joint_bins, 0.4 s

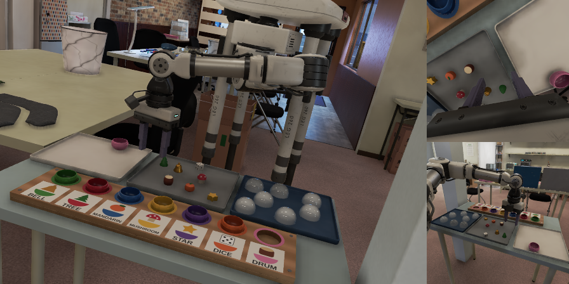R joints -49 102 92 115 -100 -83 -65, 677 -69 72, 0 0 -100, 0 -100 0, 56. Torso joints 512. Base. Camera 1405 417 411, -87 -38 -32, -45 88 17

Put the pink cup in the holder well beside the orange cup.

168 131 129 134 127 131 83 130 128 128 128 128
